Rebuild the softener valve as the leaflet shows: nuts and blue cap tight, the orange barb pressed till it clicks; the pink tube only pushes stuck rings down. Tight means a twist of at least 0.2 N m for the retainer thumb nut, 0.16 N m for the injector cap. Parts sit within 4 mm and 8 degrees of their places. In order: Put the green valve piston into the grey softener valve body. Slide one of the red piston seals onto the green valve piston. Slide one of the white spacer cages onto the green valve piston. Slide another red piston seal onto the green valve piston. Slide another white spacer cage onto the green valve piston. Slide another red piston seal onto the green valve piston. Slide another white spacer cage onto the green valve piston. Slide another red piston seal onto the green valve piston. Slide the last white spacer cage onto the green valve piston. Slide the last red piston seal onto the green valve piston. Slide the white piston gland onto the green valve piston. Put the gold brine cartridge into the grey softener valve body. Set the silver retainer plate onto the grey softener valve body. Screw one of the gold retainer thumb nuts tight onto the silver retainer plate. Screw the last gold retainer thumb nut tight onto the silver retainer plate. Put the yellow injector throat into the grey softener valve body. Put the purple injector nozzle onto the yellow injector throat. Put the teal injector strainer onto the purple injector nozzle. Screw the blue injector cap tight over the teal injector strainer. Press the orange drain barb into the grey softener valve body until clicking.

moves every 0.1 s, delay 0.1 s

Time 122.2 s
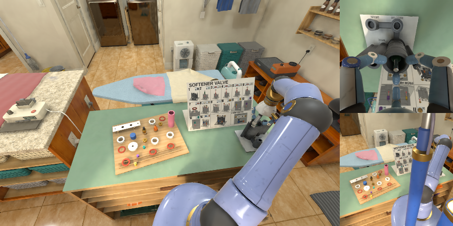C546 R621654379501600500406501535047t500468634i527515633m473515633e585569310

R497474500t500499499
R488470499t500501499
R476476497500501500500
R459485495
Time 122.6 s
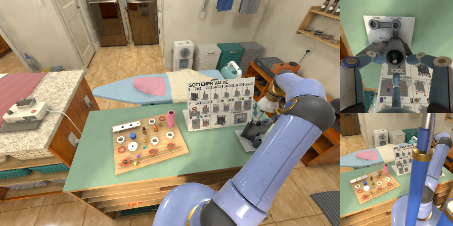C546 R619646379501600500406501534049t500467633i528516633m472516633e582565309

R446494493500502500500e478474487
R439502492500503500500
R437508492499504501500
R435511492499505501500
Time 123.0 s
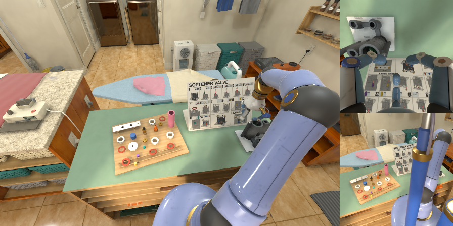C546 R594643376502600501408501538048t500468633i528516633m472516633e569552303

R436512492500506501500
R435512491500506501500
R435512491499507501500
R437512492499508501500
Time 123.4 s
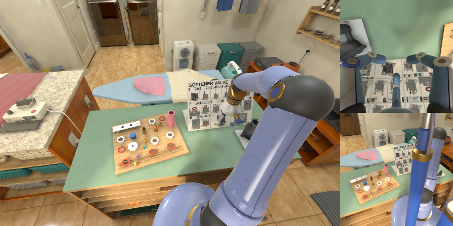C546 R566649373501600501411501546048t500468633i528516633m472516633e558546302

R436512492500508501500
R436512492500508500500
R436512492500508500500
R437512493500508501500
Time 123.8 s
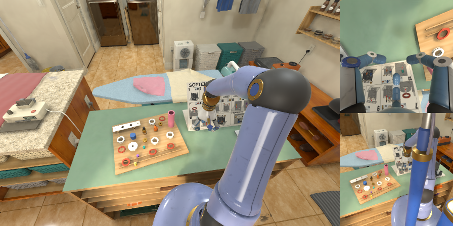C546 R539654370501600500418501557048t500468633i528516633m472516633e547545304

R436512492500508501500
R436512492500508501500e478505513
R435512492500509501500e476508514
R437512492500509501500
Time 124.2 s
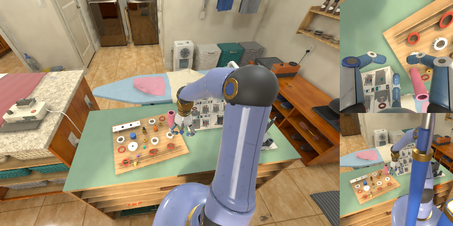C546 R511660366501600500425500567048t500468633i528516633m472516633e536547310

R436513492500508501500
R436512493500507501500
R437512493500507500500
R437512492500506500500
